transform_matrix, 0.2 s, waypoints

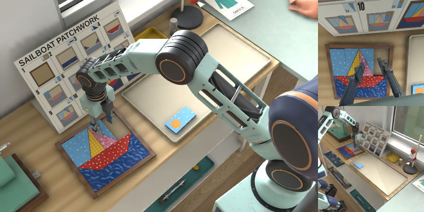R 567 237 53, 0 0 -100, 29 -96 0, 49. Base. Camera -101 482 1177, 45 -33 -83, -59 -80 -1
matrix: 0.957 0.291 -0.001 0.567 0.291 -0.957 0.003 0.237 0.000 -0.003 -1.000 0.053; gripper: 0.049
base: 0.000 0.000 0.000

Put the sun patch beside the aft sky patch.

matrix: 0.903 0.430 -0.002 0.549 0.430 -0.903 0.003 0.213 0.000 -0.003 -1.000 0.063; gripper: 0.064
base: -0.001 0.000 0.000
